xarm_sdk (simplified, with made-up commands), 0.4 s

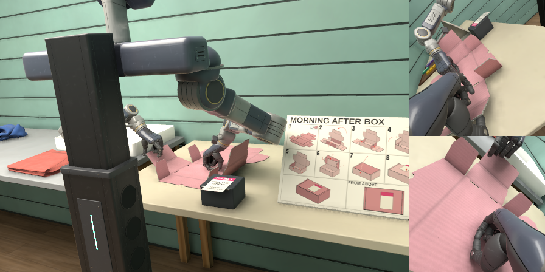R 520 -11 -3, 0 -6 -100, 15 99 -6, 0, tips 17 38 106, 20 50 106, 6 44 74, -10 40 66, -21 39 60. L 469 254 58, -1 -10 -99, 15 98 -10, 29, tips 16 -17 107, 16 -77 108, 6 -44 74, -10 -40 66, -21 -39 60. Base. Camera -767 -640 532, 86 44 -25, 43 -90 -8
right.set_servo_cartesian([519.9, -11.2, -2.7, -176.7, 0.3, 171.1])
right.set_gripper_position(0)
right.move_thumb(17.2, 38.5, 105.8)
right.move_index(19.7, 50.0, 105.5)
right.move_middle(6.1, 43.8, 74.4)
right.move_ring(-9.7, 39.8, 66.2)
right.move_little(-20.7, 39.1, 59.6)
left.set_servo_cartesian([469.0, 254.1, 57.9, -174.2, 0.2, 171.5])
left.set_gripper_position(253)
left.move_thumb(16.3, -16.8, 107.0)
left.move_index(16.0, -77.1, 107.7)
left.move_middle(6.0, -43.5, 74.2)
left.move_ring(-9.7, -40.3, 66.3)
left.move_little(-21.3, -39.5, 59.6)
base.move(0.0, 0.0, 0.0)

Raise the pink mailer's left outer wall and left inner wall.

right.set_servo_cartesian([518.0, -12.4, -15.1, -175.9, 0.0, 171.3])
right.move_thumb(17.7, 40.0, 105.3)
right.move_index(19.5, 49.8, 106.7)
right.move_middle(6.0, 44.0, 74.5)
right.move_ring(-9.8, 39.7, 66.1)
right.move_little(-20.9, 39.0, 59.0)
left.set_servo_cartesian([460.4, 188.3, 115.8, -174.0, -0.2, 171.5])
left.set_gripper_position(251)
left.move_thumb(15.8, -16.6, 106.7)
left.move_index(15.5, -77.1, 107.7)
left.move_middle(6.2, -43.5, 73.9)
left.move_little(-21.1, -39.5, 59.7)
base.move(0.1, 0.0, 0.0)
